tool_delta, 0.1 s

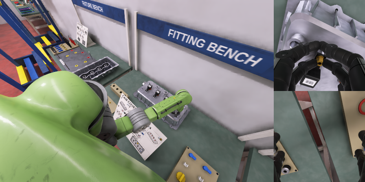R 459 637 -286, 0 100 0, -45 0 89, 126, tips 18 -74 147, 18 74 147, -18 74 147, -18 -74 147. L 301 708 325, 10 99 10, -93 5 36, 0, tips 18 4 145, 18 -5 145, -18 -10 146, -18 13 146. Base. Head 38 53. Camera 804, 0 80 60, 100 0 0

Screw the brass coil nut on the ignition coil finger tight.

R500500500500500500500i500500500m500500500 L500502500500500513500t500479487i500531479m500536477r500465479 B500500500 E499500
